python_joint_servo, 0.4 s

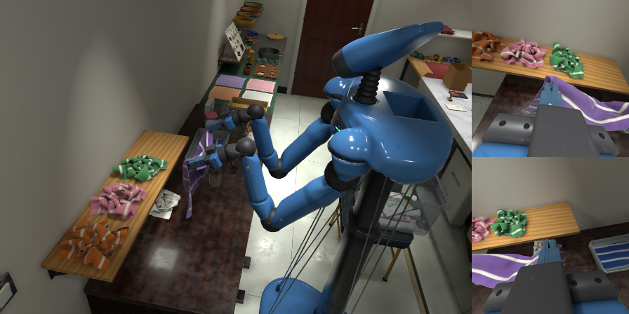R joints -8 26 135 -7 -100 3, 605 -174 434, 87 -1 -49, -1 -100 0, 2. L joints -17 27 132 -14 -99 6, 605 115 434, 87 -1 -49, -1 -100 0, 2. Torso joints 790. Base. Camera 319 1186 1247, 9 -82 -57, -98 -17 7
right.servo_j([-0.133, 0.459, 2.350, -0.127, -1.748, 0.048])
right.gripper.move(0.002)
left.servo_j([-0.292, 0.476, 2.309, -0.251, -1.736, 0.103])
left.gripper.move(0.002)
torso.move(0.790)
base.move(0.000, 0.000, 0.000)

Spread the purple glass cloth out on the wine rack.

right.servo_j([-0.107, 0.539, 2.189, -0.088, -1.818, 0.043])
right.gripper.move(0.001)
left.servo_j([-0.241, 0.552, 2.154, -0.192, -1.802, 0.100])
left.gripper.move(0.000)
